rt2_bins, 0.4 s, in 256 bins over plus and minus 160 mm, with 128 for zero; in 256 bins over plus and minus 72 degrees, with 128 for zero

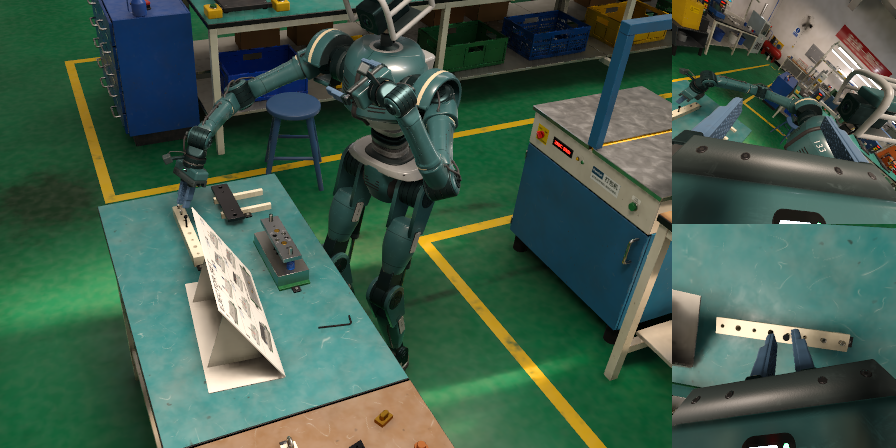R 624 -264 129, 37 -1 -93, -6 -100 -1, 21. L 375 162 608, -20 -97 -11, -90 14 41, 110. Base. Camera 1634 1284 1367, -60 -54 -59, -69 72 4

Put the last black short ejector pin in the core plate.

0 128 129 118 128 128 128 205 128 128 128 128 128 128 0 128 128 128
